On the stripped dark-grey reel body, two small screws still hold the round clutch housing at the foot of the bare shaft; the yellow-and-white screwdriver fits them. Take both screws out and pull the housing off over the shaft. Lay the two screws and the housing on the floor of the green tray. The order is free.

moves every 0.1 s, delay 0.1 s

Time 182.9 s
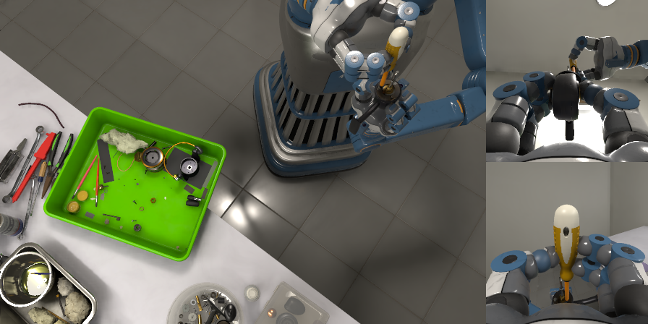C572 R549607322565498424427527437014t500481607i516519609m485516609e491591436 L560644326485402490431503572022t500523615i515478617m485478617e641690357

hold
hold
R502499502499498502500e496503499
R503499503499497503500
R501500503
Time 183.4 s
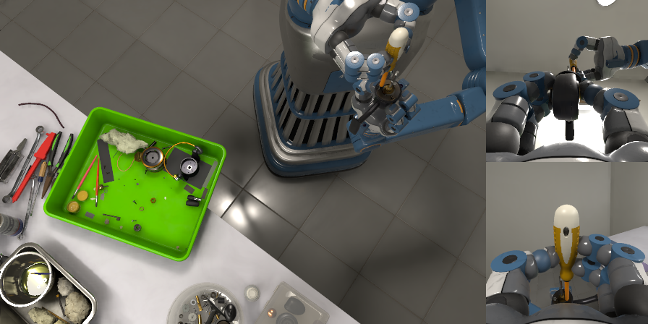C572 R549607323566499425428526436014t500481607i516519609m485516609e491591436 L561644326485402490431503572022t500523615i515478617m485478617e641690357

R500500502500499501500
hold
R500500500
hold
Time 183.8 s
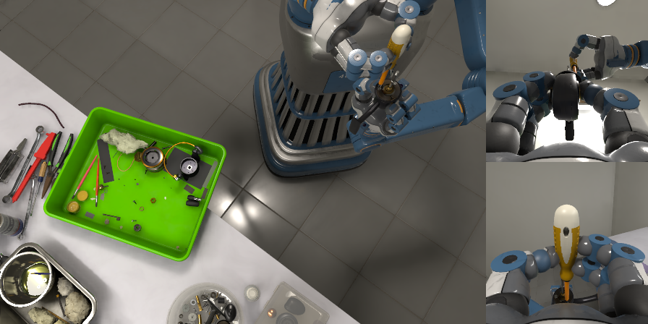C572 R549607323568500426429524434014t500481607i516519609m485516609e490592436 L560644326485402490431503572022t500523615i515478617m485478617e641690357

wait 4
R501499500
hold
R500500500
hold
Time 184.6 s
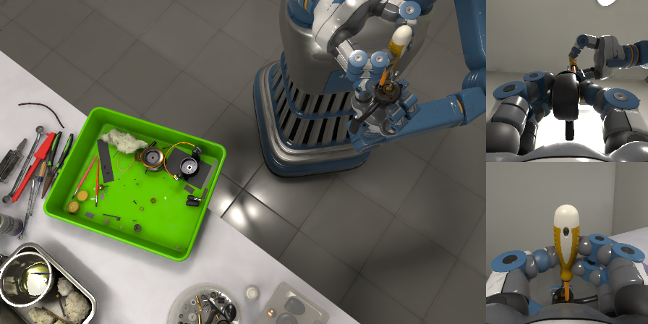C572 R549607323568500426429524434014t500481607i516519609m485516609e490591436 L560644326485402490431503572022t500523615i515478617m485478617e641690357

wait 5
R500500501
hold
R500501500
R500501500
R500501501
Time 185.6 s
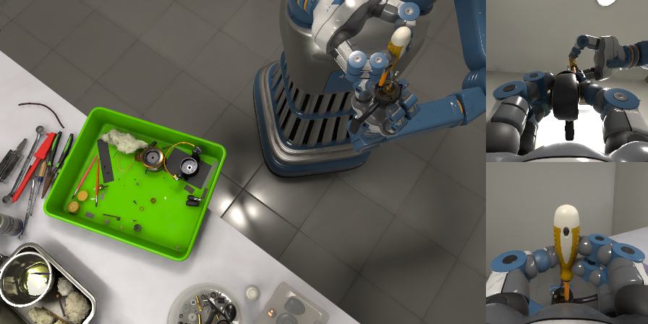C572 R549608323568500426429524434014t500481607i516519609m485516609e490591435 L560644326485402490431503572022t500523615i515478617m485478617e641690357

R500501501
hold
R501501500
hold
hold
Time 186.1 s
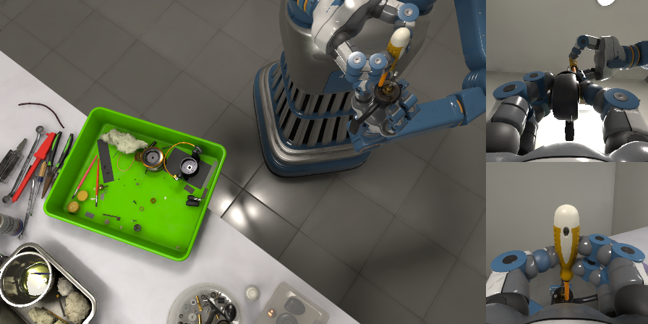C572 R549608323568500426428524434014t500481607i516519609m485516609e490591435 L560644326485402490431503572022t500523615i515478617m485478617e641690357

R500500501
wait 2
R500500501500499499500 L500498499501507500500
R500500501499498499500 L500498498502515501500
R500500500499496500500 L499499497504523502500
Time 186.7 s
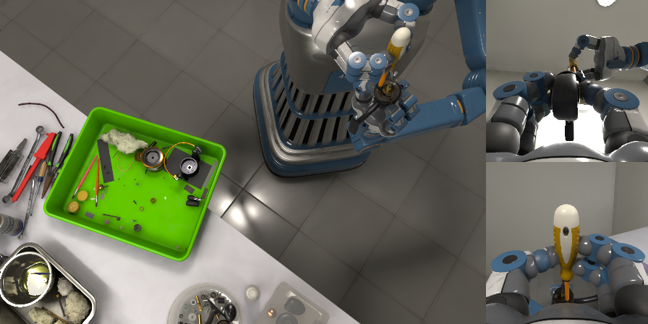C572 R549608323568500427429525434014t500481607i516519609m485516609e490591435 L561644325484402490434503575022t500523615i515478617m485478617e642690357

R500500500499495500500 L498499496506530503500
R500500500499493499500 L497499495508538504500
R500500501498492499500t500511492 L496499495509544505500
R500500500498492499500 L495500495509548505500
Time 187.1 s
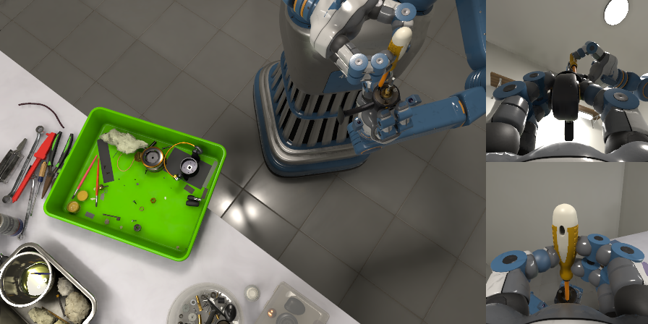C572 R549608323573498432434524428013t500481608i516517608m485515608e491591433 L560644323484402489473493596022t500523615i515478617m485477617e641688356

R500500500498491499500 L494500496510550505500
R500499501498491499500t500512491m499495498 L493499497510551505500
R500500501498491499500 L493500499510552505500
R500500501498491499500 L493500501510552504500i487513492m510514492
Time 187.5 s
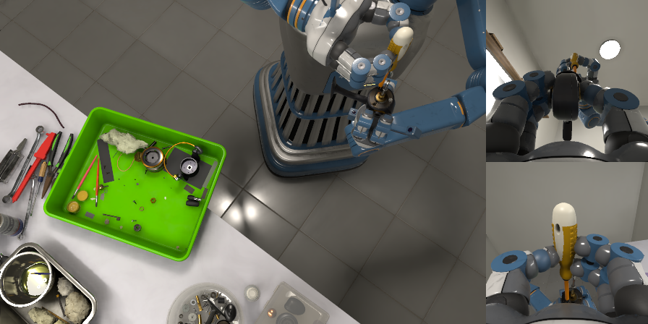C572 R549608323581495442444523420012t500481608i516516608m486515608e493589428 L557645321482403487546480586022t500523615i516479617m486477617e639684355

R501500500498491500500 L492500501510551504500
R501500500498491500500 L492499503510551505500
R500500500499491499500 L493499505511551505500
R500500500499492499500 L495499506511551504500
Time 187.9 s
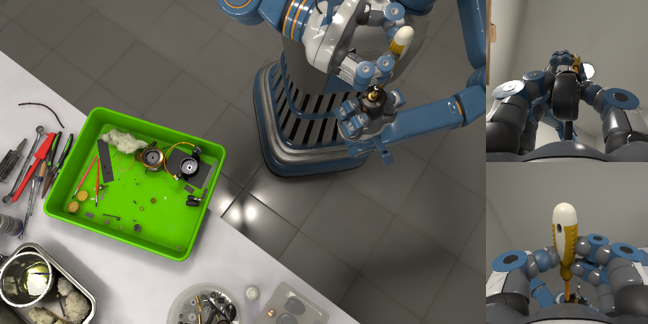C572 R549608323588493454456521413011t500482608i516516608m485515608e496587421 L554646322479403488594476525022t500523615i516479617m486477617e637681353

R500500501498492499500 L496498507510552505500
R500499501498491499500 L497498507510551505500
R499500500498491499500 L498498507510551504500
R500500500498492499500t500511491i499492496m499494497 L500498507510551504500
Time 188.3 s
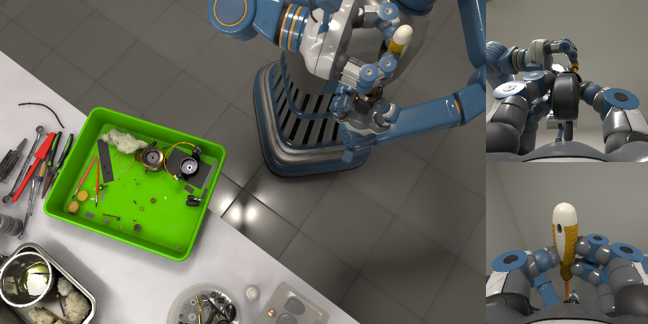C572 R549608323594491466468520407011t500482608i516516608m486515608e501585414 L552646325477403490584486448022t500523615i516479617m486477617e636679353

R501500500498492499500 L501498508510551505500
R500499500498491499500 L502497508510552505500
R500499500498491499500 L504497507510552505500
R500500500498492499500 L506497505510551505500
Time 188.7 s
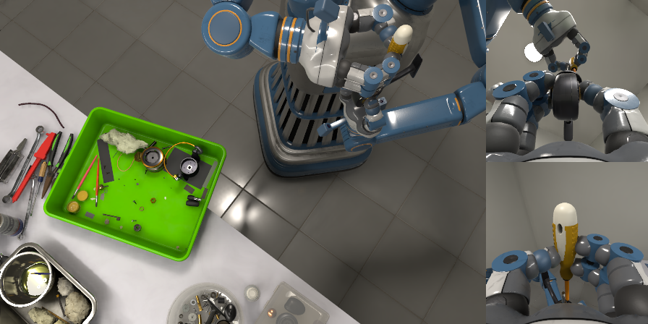C572 R549608323597489478480517403011t500482607i516517609m485515609e506584405 L553645328478403493522502403022t500523615i516479617m486477617e636676352

R500500501498492499500 L506497504509550504500
R500500501499492499500 L506497503509548504500
R501500501499492499500 L506497502508544504500
R501500501499493499500 L505497501507537504500
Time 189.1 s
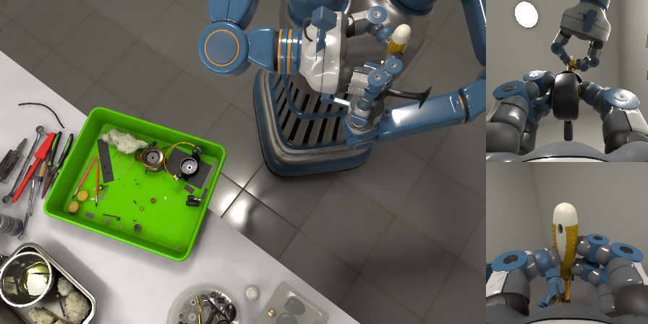C572 R549608323599488491493515401011t500482607i516517609m485515609e511584397 L555645330480402494449516416022t500523615i516479617m486477617e637674352

R500500500499495499500e509502487 L504497500506530503500
R500500500499497499500 L503498500504521502500
R501499501499498499500 L502498500502513501500
R500498501 L500498501501506501500
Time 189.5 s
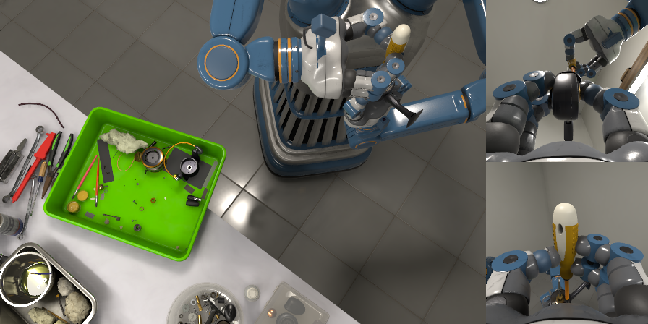C572 R549608323599487499501514401011t500482607i516517609m485515609e514585392 L557644330482402494416519449022t500523615i516479617m486477617e638673352

L500498501500502500500
R500497500
R500497500
R499497501
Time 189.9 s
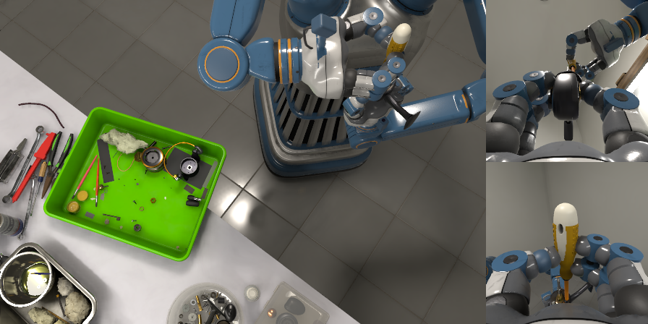C572 R549608323599486500502513401011t500482607i516517609m485515609e515585392 L558644330482402494413519454022t500523615i516479617m486477617e638673352

R499497501
hold
hold
hold
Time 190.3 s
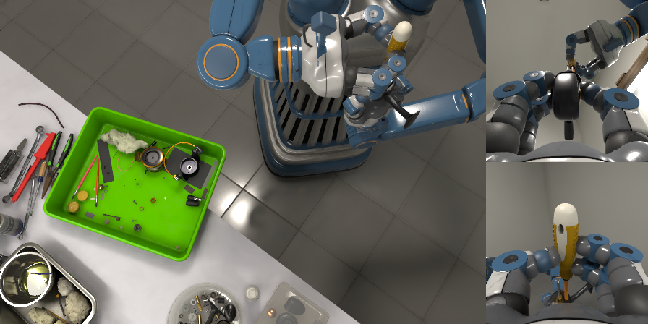C572 R549607323599486500502513401011t500482607i516517609m485515609e514585392 L558644330482402494413519454023t500523615i516479617m485477617e638673352

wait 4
Li487513492m510513493
hold
hold
R500500501500501501500 L498499501498490499500
R500499501501503501500 L497499502496478498500
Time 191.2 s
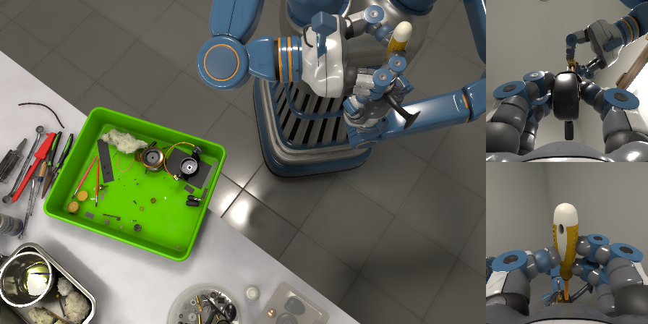C572 R549607323599486500502513401011t500482607i516517609m485515609e514585392 L558644330482402494413519454023t500523615i515479617m485477617e638673352

R500498501501505500500 L495500502494468497500
R500499501501506500500 L494500501493459496500
R500499501501507501500 L493500499492453496500
R500499501501508501500 L493501498491450495500e497503500
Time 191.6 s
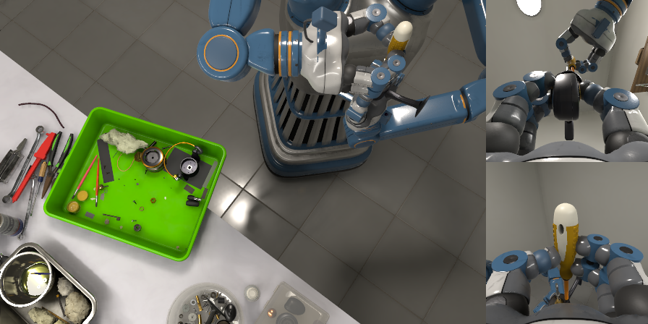C572 R549607323599487493495515401011t500482607i516517609m485515609e512584396 L556644330480402493444517419023t500523615i515479617m485477617e638674352

R500499501501508501500 L494501497491448495500e497502500
R500499501502508501500 L495500496491447495500
R500499501502508501500 L496500494491448495500
R500499501501508501500 L497501493491448495500
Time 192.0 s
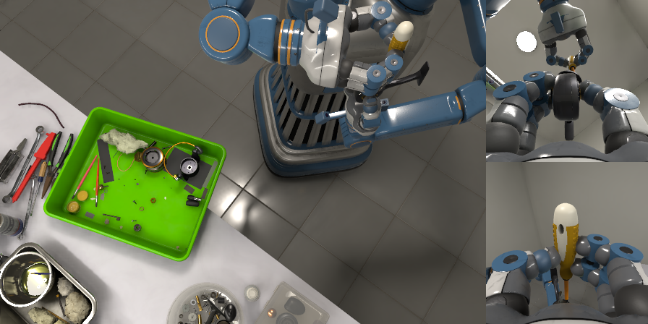C572 R549607323597488481483517403011t500482607i516517609m485515609e507583404 L553645329479403491520505402023t500523615i515479617m485477617e636676352

R500500501501508501500 L498500493491448495500
R500500501501508501500 L500500493491447495500
R500499501502508501500 L502500494491447495500
R500499501502508501500 L503499494491448495500
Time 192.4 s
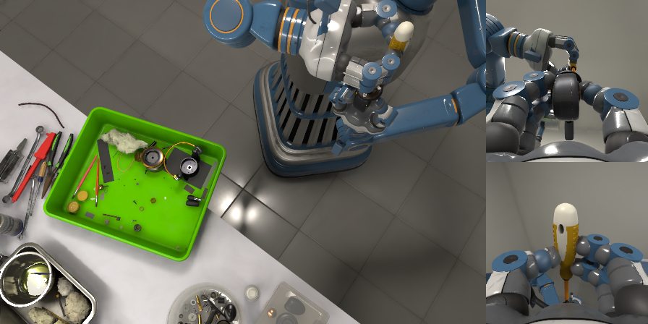C572 R549607323594490469471518406011t500482607i516517609m485515609e501584413 L552645325481403488584490446023t500523615i515479617m485477617e635679353

R500500501501508501500 L504498494491448495500
R500500501501508501500 L505499495491448495500
R500499500502508501500 L507499497491448495500
R500499501502508501500 L508498498491447495500
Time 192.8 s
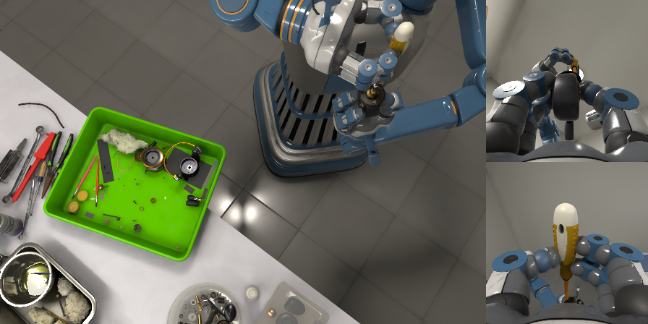C572 R549607323590492457459520411011t500482607i516517609m485515609e496586420 L554645323483402487595480524023t500523615i515479617m485477617e635682353

R500499501501508501500 L507498499491447495500
R500499501501508500500e490507514 L507498501491448495500e503503501
R500500501501508500500 L507498502491448496500
R500499501501508501500 L507497504491448496500
